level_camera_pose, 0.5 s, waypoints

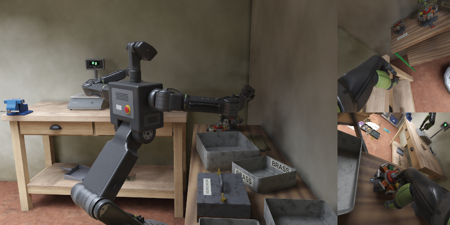R 350 443 1721, 0 100 0, -88 0 48, 49, tips 15 3 125, 12 92 125, 6 44 74, -10 40 66, -22 38 59. L -157 341 2032, 1 100 0, -98 1 -21, 0, tips 15 -36 124, 16 -58 125, 6 -43 75, -10 -40 66, -21 -39 59. Base. Camera 562, 0 21 98, 100 2 0
R587611680500600500412500548049t500500500i500500500m500500500r500500500l500500500 L461585758501600500402501479000t500500500i500500500m500500500r500500500l500500500 B500500500

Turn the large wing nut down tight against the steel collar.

R581611679500600500407500538048i505495501l501500499 L461585758501600500402501479001i500499501r500501500
